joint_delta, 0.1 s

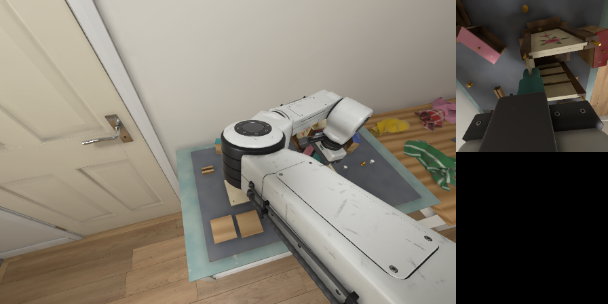R joints -21 72 100 86 -72 -79 23, 768 -213 149, 0 0 -100, -100 0 0, 3. Torso joints 597. Base. Camera 514 176 680, 58 -15 -80, -26 -97 0

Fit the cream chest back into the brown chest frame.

R500499500498500501503517 B500500500
